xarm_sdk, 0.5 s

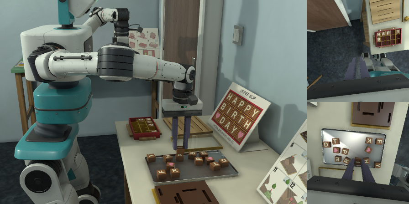R 481 -232 68, 0 0 -100, -100 -10 0, 26. L 260 260 218, 0 0 -100, 16 -99 0, 14. Base. Camera 335 -1200 562, 5 94 -33, 100 -5 2
right.set_servo_cartesian([480.6, -232.1, 67.6, 179.9, -0.1, -84.4])
right.set_gripper_position(175)
left.set_servo_cartesian([259.9, 259.7, 218.1, -179.9, -0.1, 9.2])
left.set_gripper_position(90)
base.move(0.0, 0.0, 0.0)

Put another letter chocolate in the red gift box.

right.set_servo_cartesian([428.1, -105.1, 67.8, 179.7, 0.3, -82.9])
right.set_gripper_position(157)
left.set_servo_cartesian([259.9, 259.9, 218.0, -180.0, -0.2, 9.2])
base.move(0.1, 0.0, 0.0)
